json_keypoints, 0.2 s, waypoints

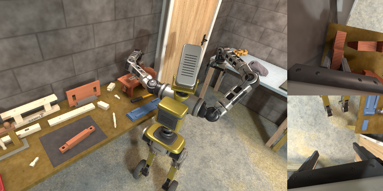R 392 -96 368, 0 0 -100, 1 100 0, 110. L 464 635 103, 28 5 -96, -26 -96 -13, 22. Base. Camera -896 -272 1084, 66 40 -63, 57 -82 8
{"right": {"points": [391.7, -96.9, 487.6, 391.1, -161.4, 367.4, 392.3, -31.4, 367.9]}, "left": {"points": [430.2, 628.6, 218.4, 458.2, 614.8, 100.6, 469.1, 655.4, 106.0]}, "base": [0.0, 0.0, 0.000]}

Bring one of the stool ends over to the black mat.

{"right": {"points": [391.2, -79.5, 467.7, 386.2, -119.6, 346.1, 396.9, -30.3, 349.5]}, "left": {"points": [430.5, 628.4, 259.9, 461.7, 625.2, 143.7, 466.9, 644.4, 146.2]}}
